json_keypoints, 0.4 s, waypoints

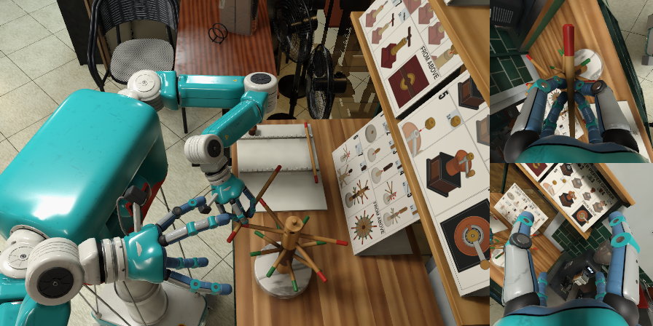R 421 -203 1489, 78 58 -24, 58 -81 -8, 126, tips 0 -73 123, 72 0 123, 0 72 123, -72 0 123. L 400 48 1146, 54 -20 -82, -74 -59 -34, 13, tips 0 12 123, 15 0 123, 0 -15 122, -13 0 122. Base. Camera 543 -460 2054, -17 59 -79, 95 31 2
{"right": {"points": [327.5, -272.6, 1517.5, 379.1, -143.9, 1494.9, 463.4, -262.7, 1483.6], "thumb": [0.0, -72.6, 123.2], "index": [72.4, 0.0, 123.3], "middle": [0.0, 72.4, 123.3], "ring": [-72.4, 0.0, 123.3]}, "left": {"points": [335.4, 72.1, 1243.9, 388.1, 38.2, 1140.3, 412.2, 57.5, 1151.4], "thumb": [0.0, 11.7, 122.8], "index": [15.2, 0.0, 122.5], "middle": [0.0, -14.5, 122.4], "ring": [-12.7, 0.0, 121.6]}, "base": [0.0, 0.0, 0.000]}

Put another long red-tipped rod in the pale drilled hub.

{"right": {"points": [327.8, -272.7, 1517.6, 379.4, -144.0, 1494.9, 463.8, -262.8, 1483.6]}, "left": {"points": [310.0, -16.8, 1239.6, 362.9, -57.3, 1139.4, 379.8, -50.1, 1147.4], "thumb": [0.0, -3.7, 114.0], "index": [-6.5, 0.0, 110.0], "middle": [2.0, 7.5, 109.4], "ring": [5.5, 0.0, 110.4]}, "base": [0.1, 0.1, 0.000]}
